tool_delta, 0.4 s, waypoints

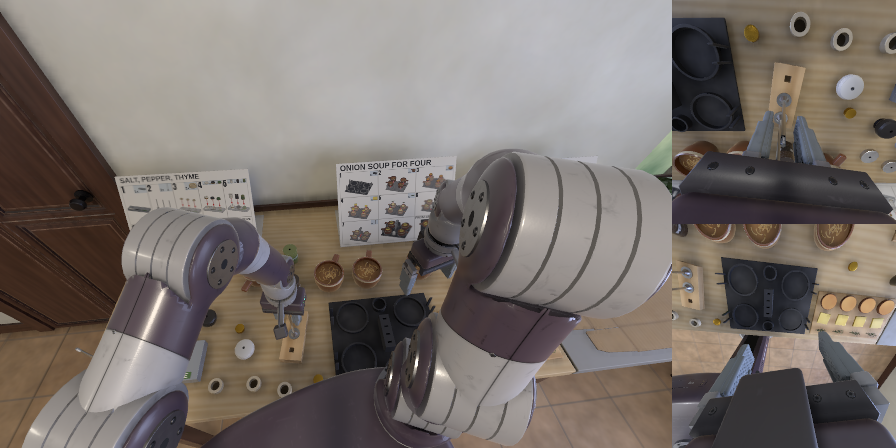R 193 531 324, 1 100 0, 92 -1 38, 94. L -120 706 314, 1 100 0, -100 1 8, 30. Base. Head -22 48. Camera 1704, 0 74 67, 100 0 0

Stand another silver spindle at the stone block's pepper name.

R500499500501500500500 L500500500499500499470 B500500499
